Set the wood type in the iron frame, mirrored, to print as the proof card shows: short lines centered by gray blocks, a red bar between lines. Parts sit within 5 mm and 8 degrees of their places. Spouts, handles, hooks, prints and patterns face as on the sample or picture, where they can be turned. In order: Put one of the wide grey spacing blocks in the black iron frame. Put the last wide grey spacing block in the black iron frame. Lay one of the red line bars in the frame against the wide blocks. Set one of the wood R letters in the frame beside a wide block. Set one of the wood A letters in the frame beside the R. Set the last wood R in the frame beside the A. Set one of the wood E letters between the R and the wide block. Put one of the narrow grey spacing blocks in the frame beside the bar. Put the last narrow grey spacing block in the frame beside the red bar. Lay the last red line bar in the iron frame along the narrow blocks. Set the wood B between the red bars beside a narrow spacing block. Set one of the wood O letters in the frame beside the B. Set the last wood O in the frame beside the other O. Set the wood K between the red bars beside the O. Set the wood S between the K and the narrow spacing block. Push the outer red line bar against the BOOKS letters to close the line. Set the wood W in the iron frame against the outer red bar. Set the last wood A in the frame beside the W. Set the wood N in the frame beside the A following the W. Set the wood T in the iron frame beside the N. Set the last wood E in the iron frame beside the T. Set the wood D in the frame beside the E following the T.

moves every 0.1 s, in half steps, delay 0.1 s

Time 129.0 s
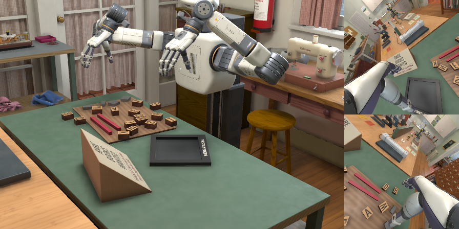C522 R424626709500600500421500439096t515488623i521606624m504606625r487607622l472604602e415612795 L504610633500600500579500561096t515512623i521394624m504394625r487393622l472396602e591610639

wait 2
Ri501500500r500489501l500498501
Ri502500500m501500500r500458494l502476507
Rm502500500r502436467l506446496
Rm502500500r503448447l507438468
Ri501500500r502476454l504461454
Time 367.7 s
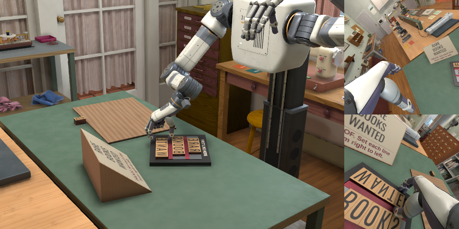C522 R492677633500600500400500497047t515516624i524578626m507578625r490540565l479540558e504642716 L562561556500600500579500561096t515512623i521394624m504394625r487393622l472396602e649561562

hold
hold
hold
R500492500
R500486500
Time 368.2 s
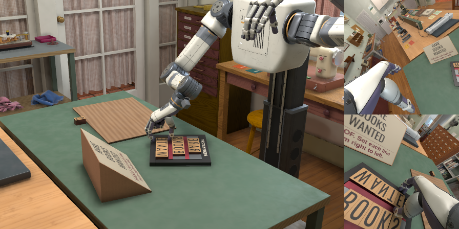C522 R492677633500600500400500497047t515516624i524578626m507578625r490540565l479539559e504642715 L562561556500600500579500561096t515512623i521394624m504394625r487393622l472396602e649561562

R500480500
R499480501t500498500i500502500m500502500
R486480509500498500500
R470482519500496500500
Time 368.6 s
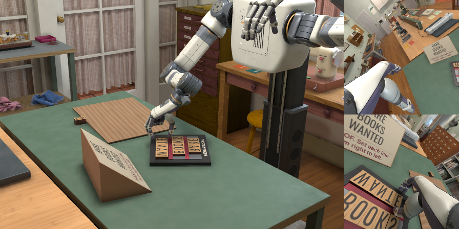C522 R491674633500600500400500497048t515515624i524579626m507579625r490540565l479539559e503641715 L562561556500600500579500561096t515512623i521394624m504394625r487393622l472396602e649561562

R449484530500492500500e468480541
R431486541500490500500t500499500e462474557
R417488551499486499500e460470572
R407492556499486499500e463470580
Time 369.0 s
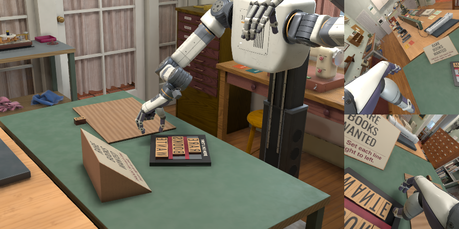C522 R481671640500600500400500491051t515514624i524580626m507580625r490540565l479539559e498638722 L562561556500600500579500561096t515512623i521394624m504394625r487393622l472396602e649561562

R401492559500484500500e466466583
R400494561500484500500e470462578
R400496561500484500500
R399496560500484500500
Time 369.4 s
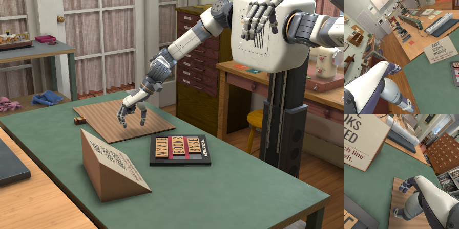C522 R459669653500600500402500479051t515514624i524580626m507580625r490540565l479539559e490629741 L562561556500600500579500561096t515512623i521394624m504394625r487393622l472396602e649561562

R400496561500484500500
R400498561499484501500
R400500561499486501500
R401502559500486500500e490462542
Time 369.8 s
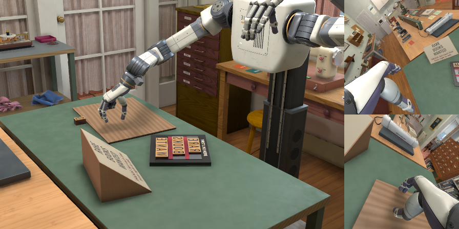C522 R442669663500600500405500470051t515514624i524580626m507580625r490540565l479539559e488624750 L562561556500600500579500561096t515512623i521394624m504394625r487393622l472396602e649561562

R401504559500484500500e488462535
R401506559500484500500
R401508559499484501500
R403506558499486501500
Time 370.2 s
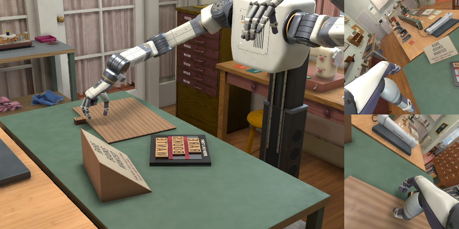C522 R423670675501600500408501460051t515514624i524580626m507580625r490540565l479539559e486617757 L562561556500600500579500561096t515512623i521394624m504394625r487393622l472396602e649561562

R417506551499488501500
R433504542500490500500
R453504528500492500500
R468502517
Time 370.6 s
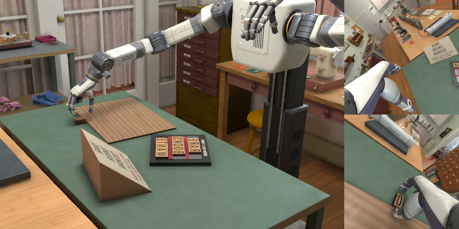C522 R407671684501600500412501452051t515514624i524580626m507580625r490540565l479539559e484614757 L562561556500600500579500561096t515512623i521394624m504394625r487393622l472396602e649561562

R485502508
hold
R500500500
hold
R501500501500498500500
hold
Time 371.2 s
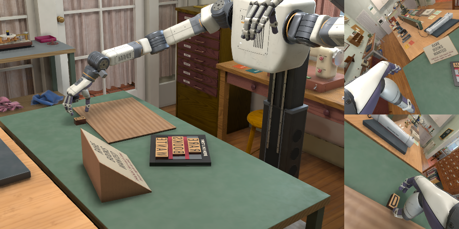C522 R404671686501600500413500451051t515514624i524580626m507580625r490540565l479539559e484614756 L562561556500600500579500561096t515512623i521394624m504394625r487393622l472396602e649561562

hold
hold
R500512500
R499522499501500501500
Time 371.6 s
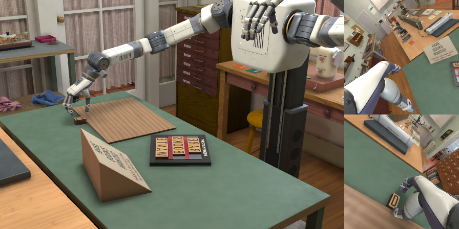C522 R404671686501600500413500451051t515514624i524580626m507580625r490540565l479539559e484614756 L562561556500600500579500561096t515512623i521394624m504394625r487393622l472396602e649561562

R500532500
R500532500
R500530500
R500524500t500505500i500494500m499495500
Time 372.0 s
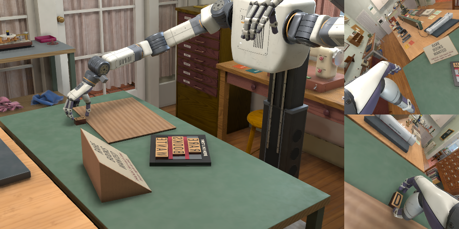C522 R404677686500600500413500451051t515514624i524580626m507580625r490540565l479539559e484616755 L562561556500600500579500561096t515512623i521394624m504394625r487393622l472396602e649561562

R501514499
R500508500t500505500i500494500m500495500
Rt500504500i500493500m500495500
Rt500499500i500496500m500495500
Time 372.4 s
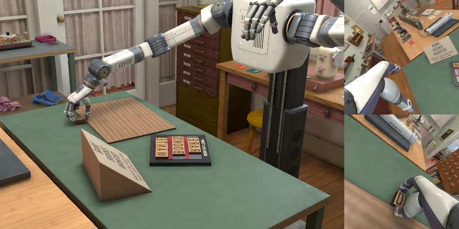C522 R404680686500600500413500451042t515518625i524574626m506575625r490540565l479539559e485617754 L562561556500600500579500561096t515512623i521394624m504394625r487393622l472396602e649561562

Rt500501499i499497499m500499499
R500498500t501507499i499497499m500499499r500501499l500500499
R500486500r500500497l500500497
R500470500
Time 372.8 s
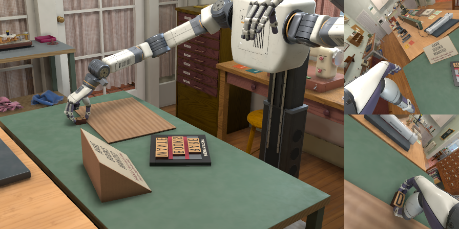C522 R404679686500600500413500451041t515517624i524572626m506573625r491540565l479539559e485617753 L562561556500600500579500561096t515512623i521394624m504394625r487393622l472396602e649561562

R500456500i500496499r500500497
R501452499t500506499r500500497l500500498
R500464500l500501498
hold
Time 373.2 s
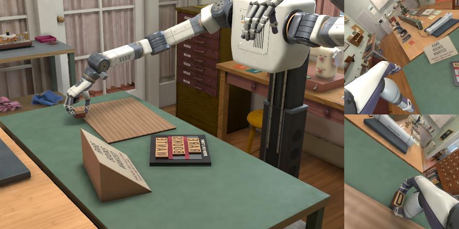C522 R404671686500600500413500451040t515518624i524573625m506573625r491540561l479540555e484614755 L562561556500600500579500561096t515512623i521394624m504394625r487393622l472396602e649561562

Rm500498500r499501499l500501499
hold
hold
R515496492500502500500r500501499
